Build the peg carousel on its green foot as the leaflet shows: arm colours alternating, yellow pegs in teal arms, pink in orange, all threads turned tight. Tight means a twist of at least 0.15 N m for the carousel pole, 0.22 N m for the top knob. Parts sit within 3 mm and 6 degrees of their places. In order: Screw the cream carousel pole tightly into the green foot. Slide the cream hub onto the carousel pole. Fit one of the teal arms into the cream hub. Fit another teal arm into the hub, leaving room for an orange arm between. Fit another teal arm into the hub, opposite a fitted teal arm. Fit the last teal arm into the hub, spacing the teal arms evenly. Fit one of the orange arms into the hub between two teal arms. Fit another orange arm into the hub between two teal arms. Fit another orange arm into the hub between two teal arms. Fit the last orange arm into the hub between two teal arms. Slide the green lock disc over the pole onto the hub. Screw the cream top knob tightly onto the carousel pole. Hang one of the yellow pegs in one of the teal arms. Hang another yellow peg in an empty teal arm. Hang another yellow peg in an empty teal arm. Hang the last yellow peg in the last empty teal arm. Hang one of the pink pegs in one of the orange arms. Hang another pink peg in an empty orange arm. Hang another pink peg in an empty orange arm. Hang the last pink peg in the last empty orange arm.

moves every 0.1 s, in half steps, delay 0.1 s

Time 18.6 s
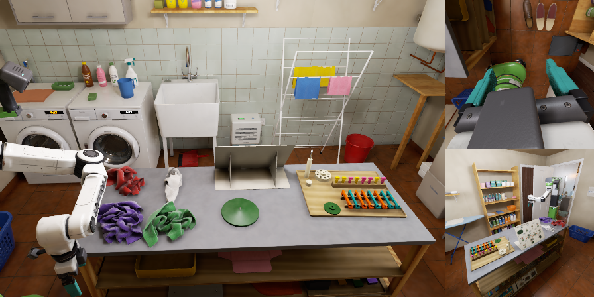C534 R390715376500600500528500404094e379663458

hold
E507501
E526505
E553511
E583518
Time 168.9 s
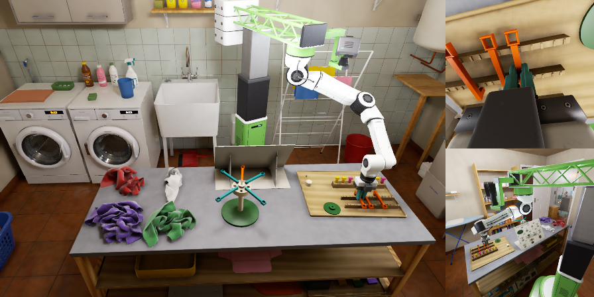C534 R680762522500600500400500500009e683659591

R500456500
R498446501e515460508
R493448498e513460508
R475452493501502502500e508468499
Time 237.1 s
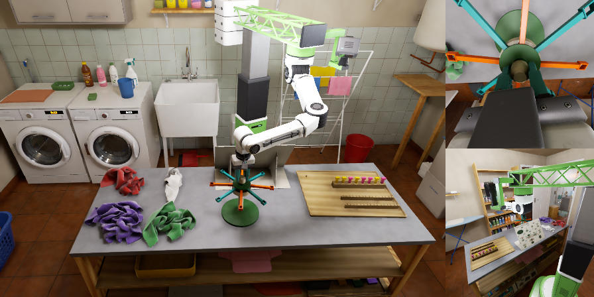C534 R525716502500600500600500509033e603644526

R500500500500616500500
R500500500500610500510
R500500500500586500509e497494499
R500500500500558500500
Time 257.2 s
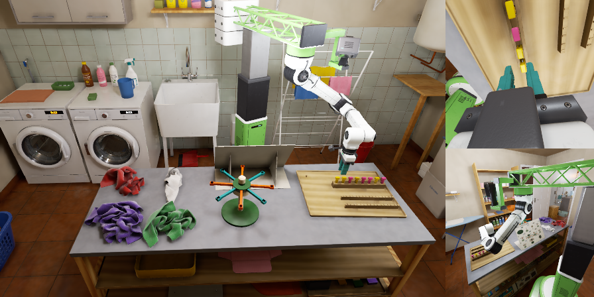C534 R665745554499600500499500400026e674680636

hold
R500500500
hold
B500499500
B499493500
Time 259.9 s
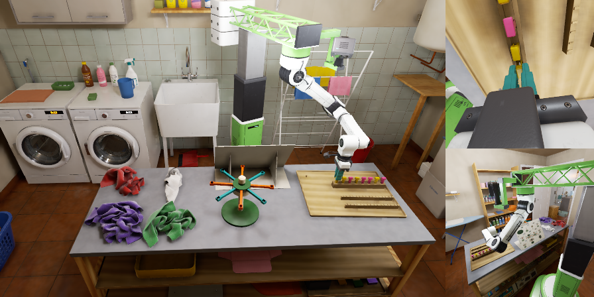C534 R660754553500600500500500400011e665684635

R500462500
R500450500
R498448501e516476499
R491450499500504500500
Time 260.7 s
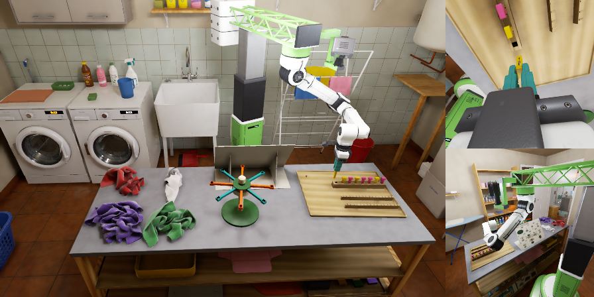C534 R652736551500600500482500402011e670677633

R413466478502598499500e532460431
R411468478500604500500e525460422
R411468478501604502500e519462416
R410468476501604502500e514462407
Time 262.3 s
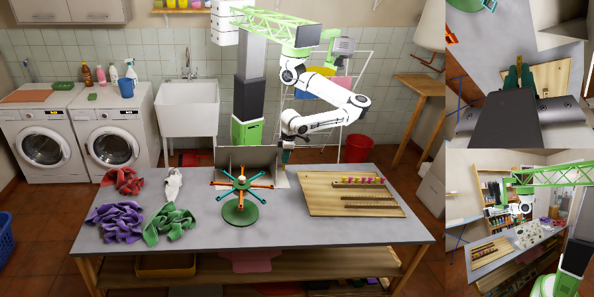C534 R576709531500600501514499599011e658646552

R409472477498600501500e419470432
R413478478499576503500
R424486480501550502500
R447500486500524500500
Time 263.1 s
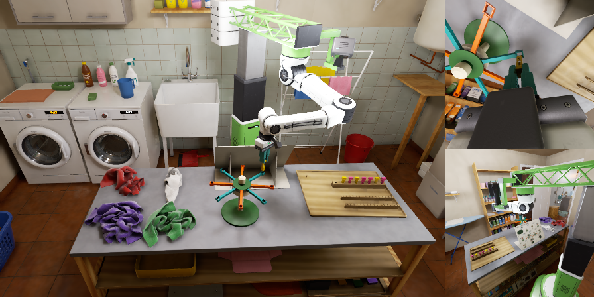C534 R551705525500600500576500565011e633641533

R500500500
R500502500
R500504500
R501508502498498501500
R501510502
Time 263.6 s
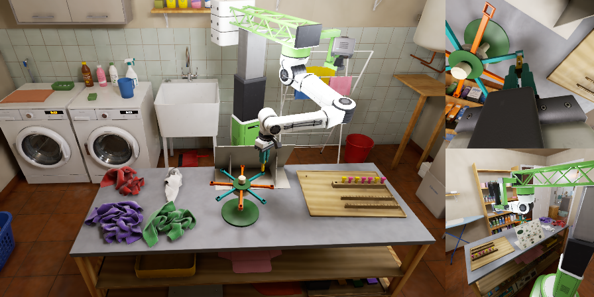C534 R551706525500600500576500566011e633641533

R500510500
R500508500
R500508500
R500510500
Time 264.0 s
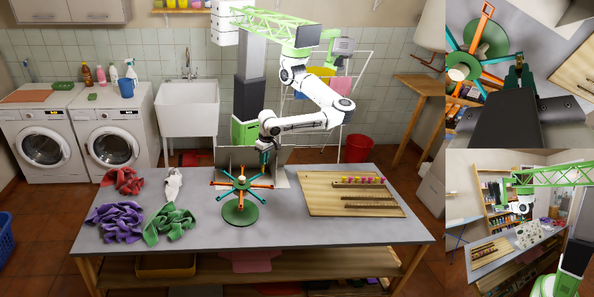C534 R551708525500600500575500566011e633642533

R500510500
R500510500
R500508500
R500506500
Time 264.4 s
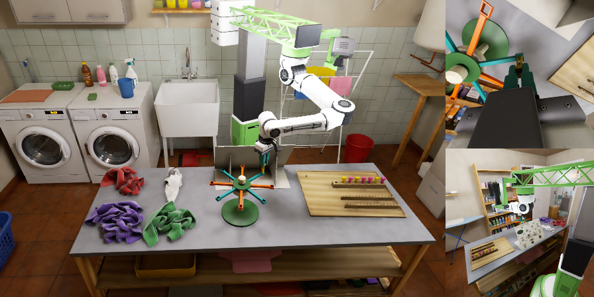C534 R551711525500600500575500566011e633644534

hold
hold
hold
R499514503
R499528503e494510500
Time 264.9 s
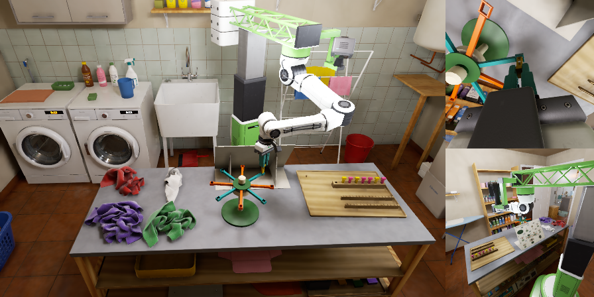C534 R551711525500600500575500566011e633644534

R500536500
R499536498
R500532500
R501524502500500500515
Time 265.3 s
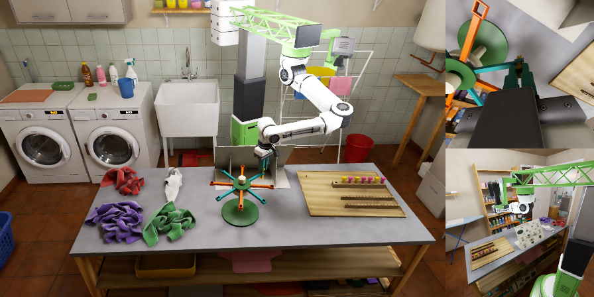C534 R551718525500600500575500566011e632648534

R500514500
R500506500
R500502500
hold
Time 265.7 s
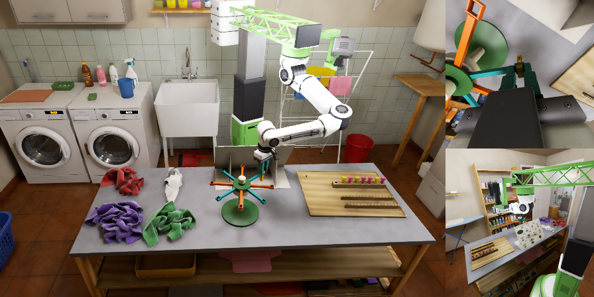C534 R551722525500600500575500566023e632650535

hold
hold
hold
R500482500
R503464501
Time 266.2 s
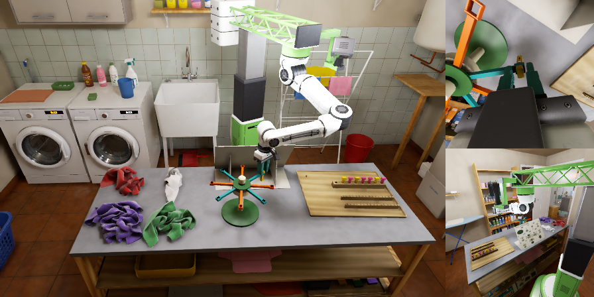C534 R551722525500600500575500566026e632650535

R512464505500498500500
R528476508500492500500
R555488514500472500500e553490527
R580498520500448500500e576500547
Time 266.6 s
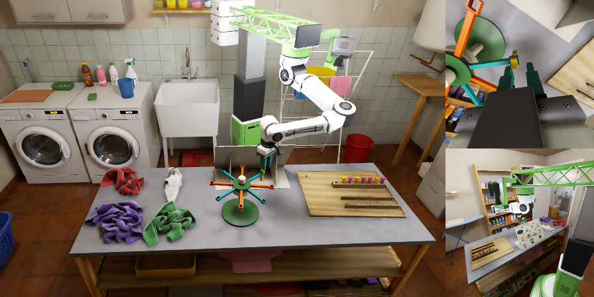C534 R556715526500600500572500570026e636647536

R595506522500422500500e588512564
R598510523500404500500e587518575
R598514525502396499500
R597514526502394499500
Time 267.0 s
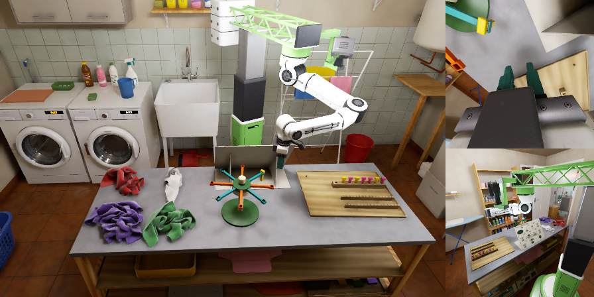C534 R576717531500600499518501598026e654648549

R598514523500394500500
R596516524500394500500e565524605
R598516523500394500500
R598516523500394500500
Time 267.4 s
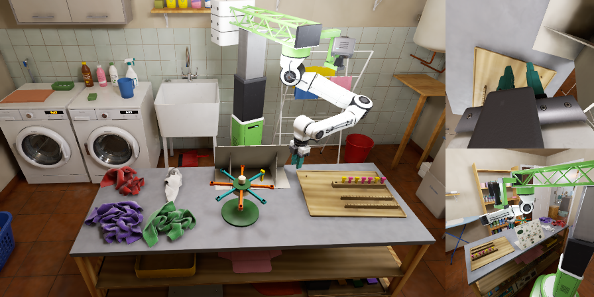C534 R597720536499600500442500582026e669655570

R597518526502394499500
R596522524502396499500
R596524524500396500500e514526609
R596524524499394498500e506526603
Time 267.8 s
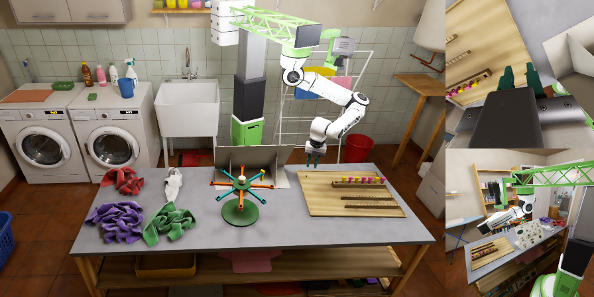C534 R618725541499600500401499516026e677662596

R593526522502394499500e495532596
R593530522500394500500e487536590
R593532522500394500500e481536584
R593534522500396500500e475538573
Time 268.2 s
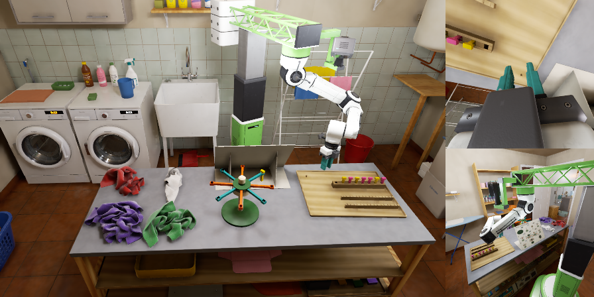C534 R639731546500600500420499440026e677668618

R593536522500396500500e470540562
R591540523499400498500e468540552
R586542520501422497500e474530538
R575542518500448500500e481520525
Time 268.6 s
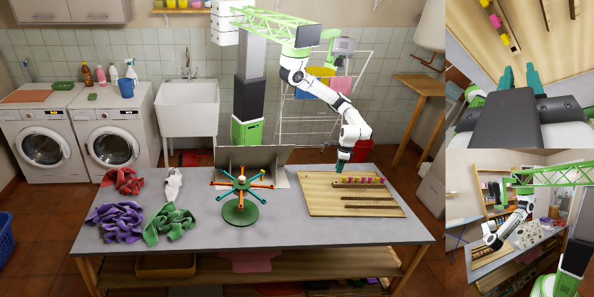C534 R656738550500600500475500403026e671677632

R550538513500472500500
R525528507
R509516501
hold
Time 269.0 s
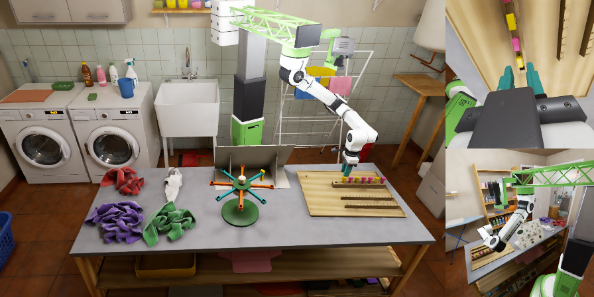C534 R668747553500600500500500400026e667680635

hold
hold
hold
R500516500
R502532499
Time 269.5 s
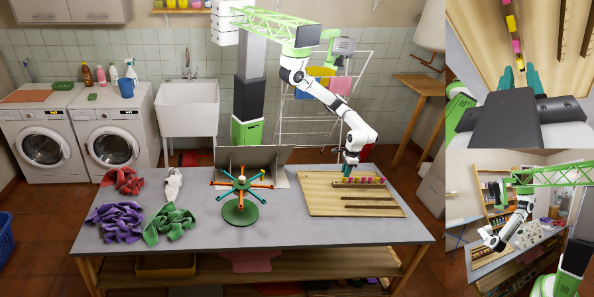C534 R669747553500600500500500400026e667680635

R502532499
R500522500500500500474
R498512501
R500506500
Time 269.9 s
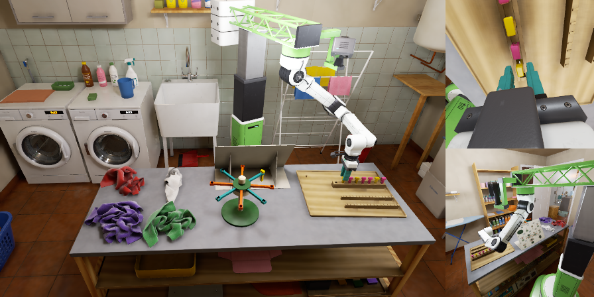C534 R669753553500600500500500400026e666683635

hold
hold
hold
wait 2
R500480500
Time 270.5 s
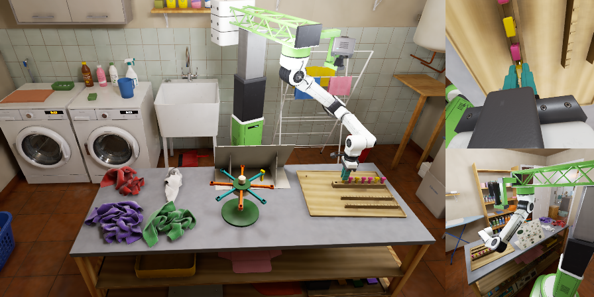C534 R669754553500600500500500400011e665683635

R500460500
R500448500
R496446499e516476503
R485450499e515478500
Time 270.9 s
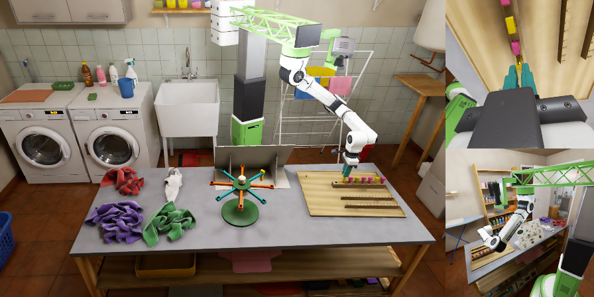C534 R669748553500600500500500400011e667681635

R470456497500504500500e511486496
R438458491500514500500e508492487
R409456485500526500500e510494472
R385458482500542500500e513494456
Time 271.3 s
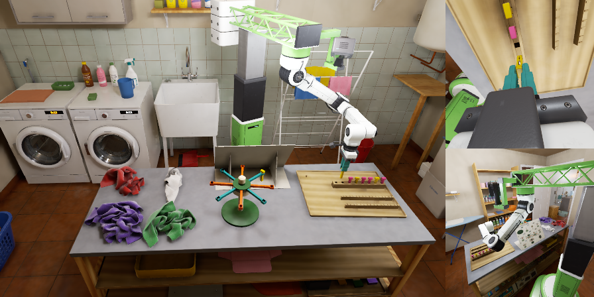C534 R662737552500600500495500400011e670678634

R376462481500554500500e514494439
R372464482501558502500e511494423
R372466482503560501500e508494407
R372466480500560500500e513474384
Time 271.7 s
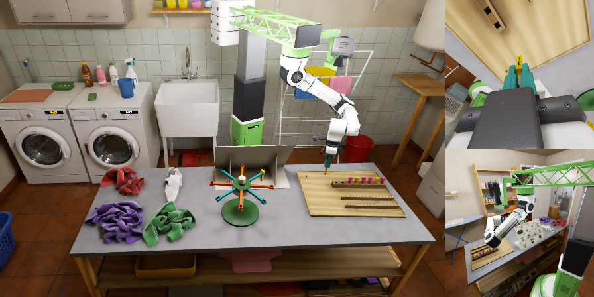C534 R636728548500600500460500408011e672676622

R372468480500560500500e506466370
R371470483501560502500e487476361
R370470481501562502500e474464349
R372470480500562500500e456464344
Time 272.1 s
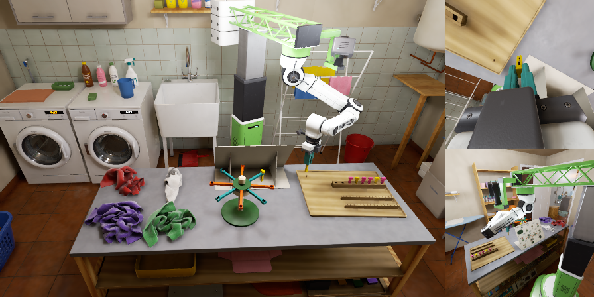C534 R608721544500600500424500436011e673671594

R372470480500560500500e434478353
R370472481501560502500e414486364
R370472481501560502500e403484374
R370470481498560501500e391480384
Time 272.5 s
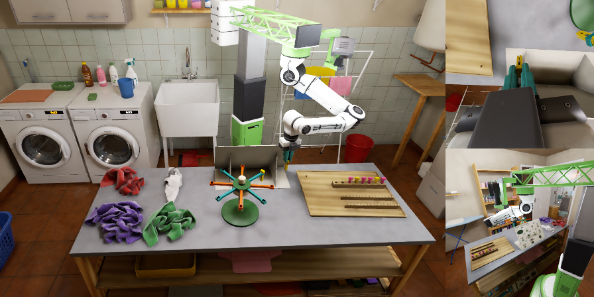C534 R580715540501600500403501476011e659665562

R370470481498560501500e387476396
R370472481501560502500e381472410
R372474480501560502500e377470424
R370474481498560501500e372468436
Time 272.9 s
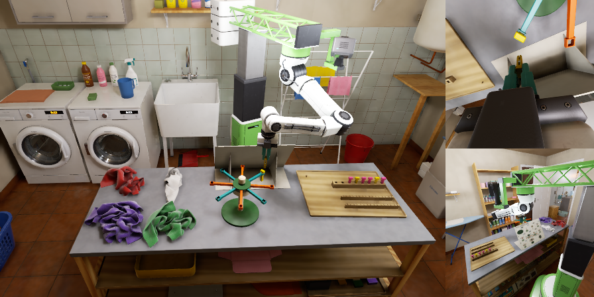C534 R556710536501600500401501516011e634660539

R370476481498560501500e370468449
R370480481501558502500e373468463
R374482482501552502500e379474476
R385490482498536501500e391478487
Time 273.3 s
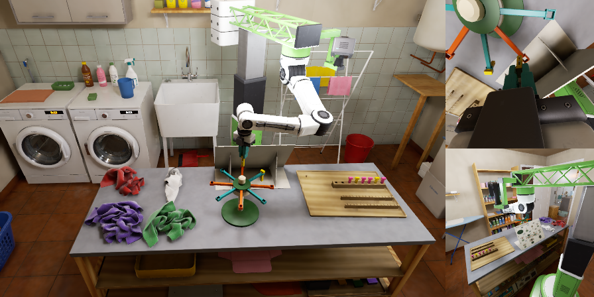C534 R524704531501600500421500562011e605653527

R405500484498520501500e408486496
R438512491
R470518493499502503500
R490514495
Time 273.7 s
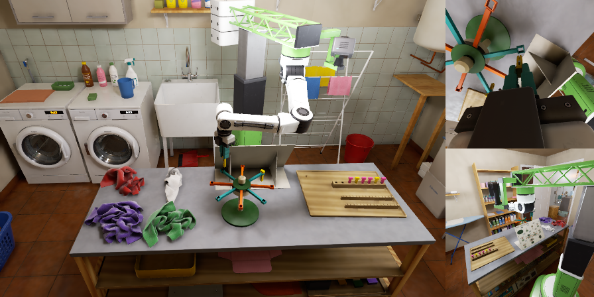C534 R504703529501600500434500575011e585650526

R499506498500500500500
hold
hold
hold
R500504500
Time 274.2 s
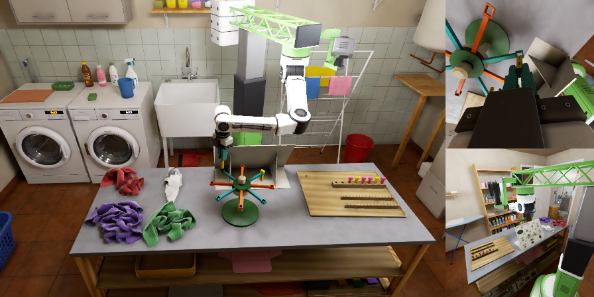C534 R502705528500600500435500576011e584651526

R500508500500498500500
R501508502
R501508502
R500510500
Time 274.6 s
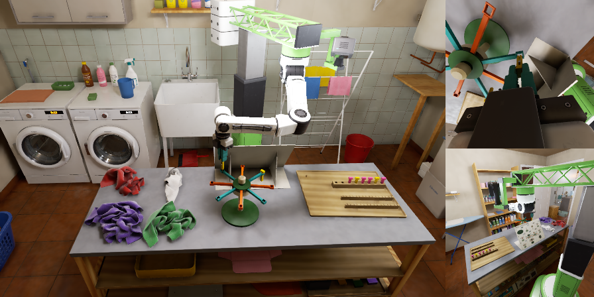C534 R502707528500600500434500575011e584651526

R500510500
R500510500
R500510500
R500510500
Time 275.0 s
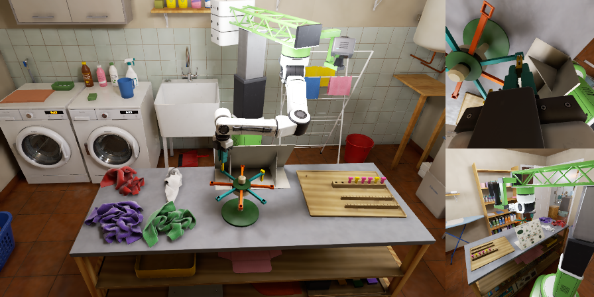C534 R502709528500600500434500575011e584653527

R500508500
hold
hold
hold
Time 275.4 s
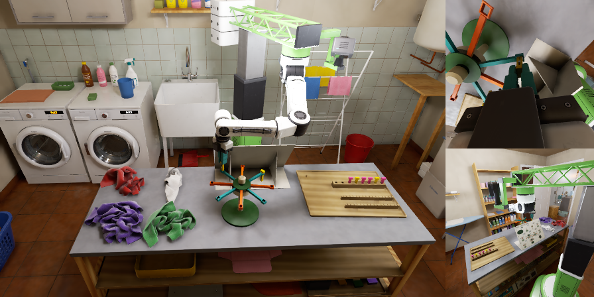C534 R502711528500600500434500575011e584654527

R500514500
R500530500
R501538502
R500536500e499514504
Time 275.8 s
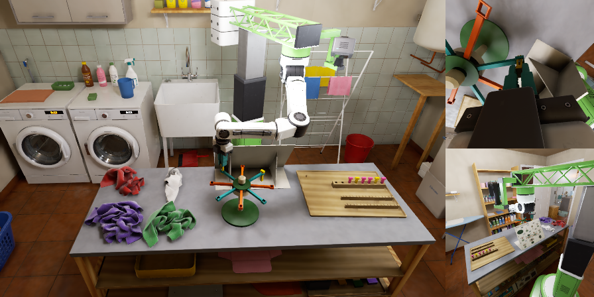C534 R502715528500600500434500575011e584656527

R500532500e499510503
R500524500500500500515
R501514502
R500506500
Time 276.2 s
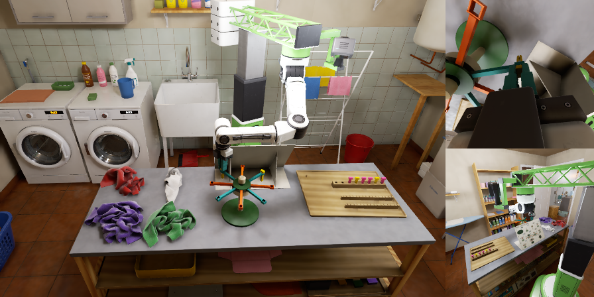C534 R502721528500600500434500575011e584658528

R500502500
hold
hold
hold
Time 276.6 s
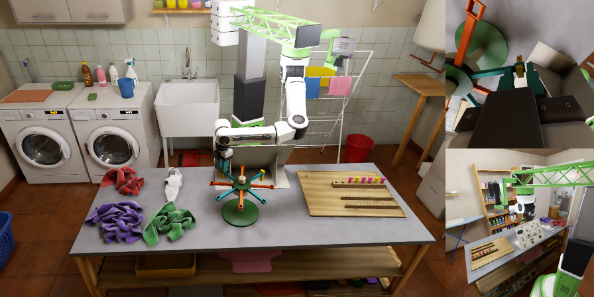C534 R502722528500600500434500575026e584659528

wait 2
R500482500
R503466501
R513464502
R529472505500498500500
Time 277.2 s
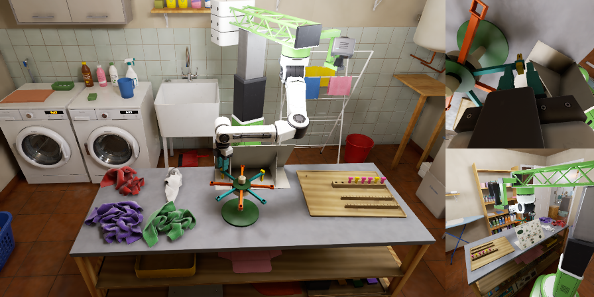C534 R502718528500600500434500575026e585657528

R559482508500492500500e560496497
R588490512500484500500e587502502
R609498513500470500500e609512511
R621504516500458500500e619520523
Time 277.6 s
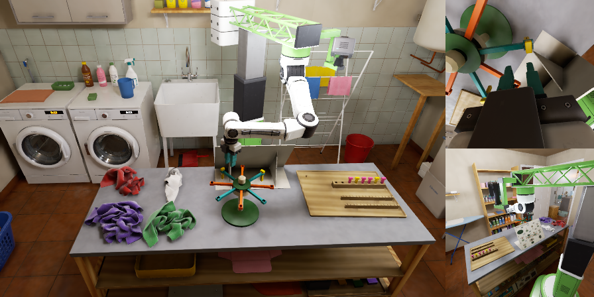C534 R514714530500600499430500571026e597656527

R626508518502450499500e627522535
R626510518502448499500e624522546
R626508518502448499500e621520558
R626508518501446497500e620518566
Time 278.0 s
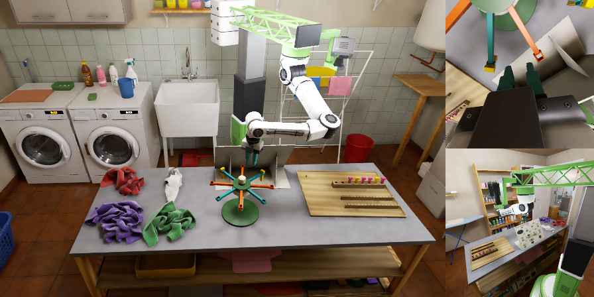C534 R541715533499600500410500543026e623661534

R625510516499446498500e618516578
R626510518500448500500e614512592
R626510518502448499500e611508603
R625510516502448499500e599504611
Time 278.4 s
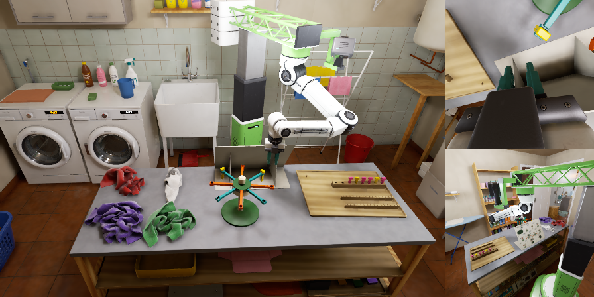C534 R568717537499600499400499505026e649664552

R625512516502448499500e587502619
R625512516499448498500e578498626
R623514517499448498500e564496628
R623516517502448499500e552494628
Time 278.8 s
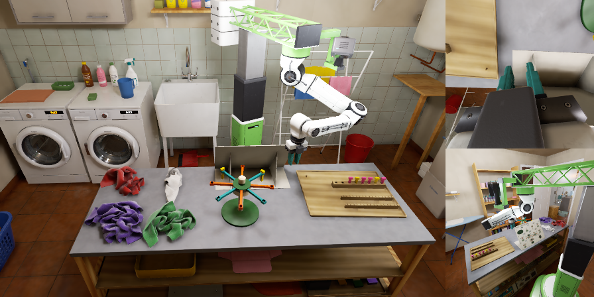C534 R595720541500600499406499466026e669665578

R623522517502446499500e538496624
R623526517500448500500e524498620
R621528516499448498500e515500611
R621530516499448498500e505502599
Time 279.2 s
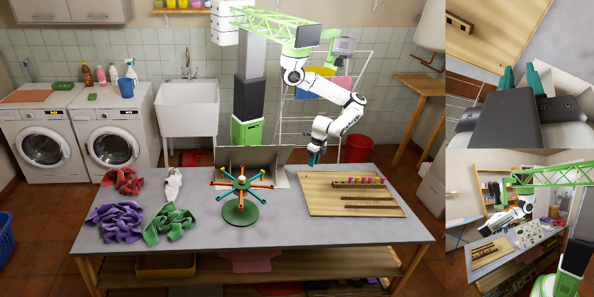C534 R622725544499600500427499432026e678664605

R621532516500448500500e499504587
R621532518500448500500e493506576
R621532516500448500500e491508562
R621534516500448500500e490508547
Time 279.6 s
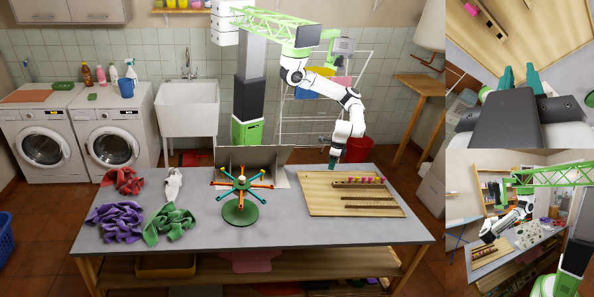C534 R648732548500600500458500409026e678665625

R619534516499452498500
R617534517499460498500
R603534513499472498500
R583536511500484500500
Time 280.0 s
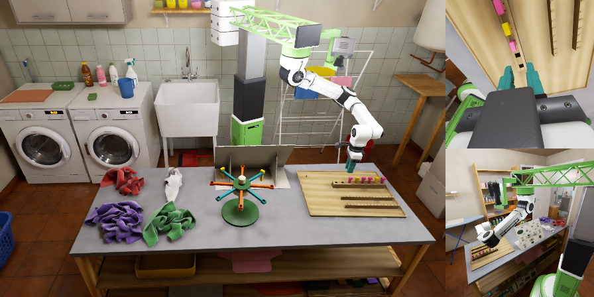C534 R674739551500600500492500400026e675667633

R552532506e499504496
R524526503
R506514500
R502506499499500498500
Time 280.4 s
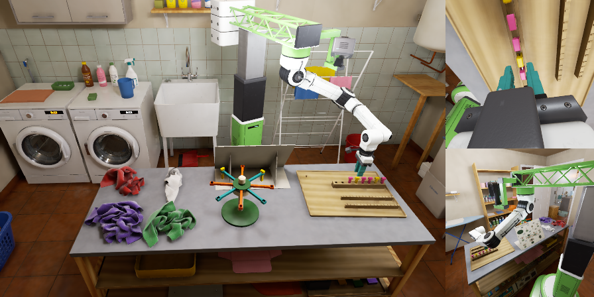C534 R686746553499600500500500400026e675669633

R500500500
hold
hold
hold
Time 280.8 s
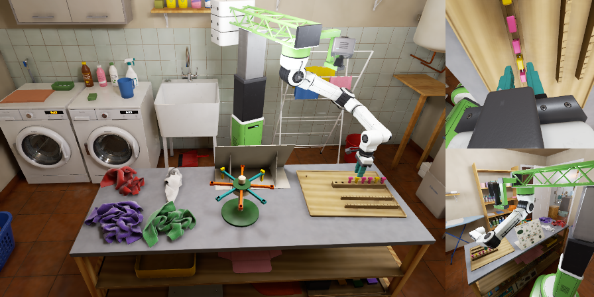C534 R687747553500600500500500400026e675669633

R500516500
R499534498
R499534498
R500522500502500499474
